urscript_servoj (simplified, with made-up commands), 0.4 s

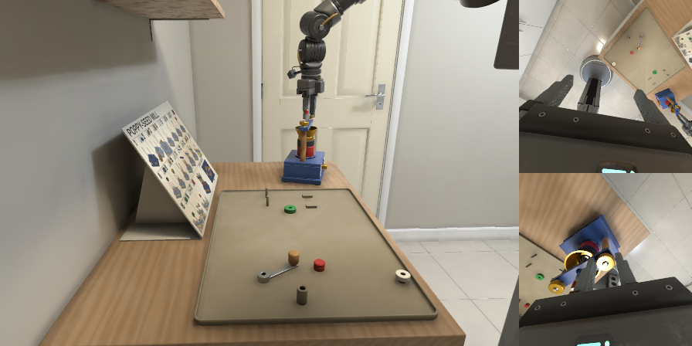R joints 51 112 -94 94 -49 11 -41, 129 -738 1065, 0 0 -100, -90 -44 0, 35. L joints 154 -13 -132 87 -26 64 -156, 454 -49 1432, 0 0 -100, 0 -100 0, 110. Torso joints 936. Base. Camera 876 193 1275, -48 -81 -34, -86 51 -1
right: servoj([0.8975, 1.9628, -1.6335, 1.6440, -0.8614, 0.1965, -0.7100])
right: rq_move(174)
left: servoj([2.6820, -0.2203, -2.3069, 1.5188, -0.4622, 1.1121, -2.7218])
left: rq_move(0)
set_torso([0.936])
set_base([0.000, 0.000, 0.0000])

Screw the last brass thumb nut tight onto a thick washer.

right: servoj([0.7492, 1.9695, -1.5820, 1.6642, -0.7574, 0.2227, -1.5351])
left: servoj([2.6838, -0.2200, -2.3072, 1.5168, -0.4623, 1.1156, -2.7227])
set_torso([0.935])
set_base([0.000, 0.000, -0.0001])
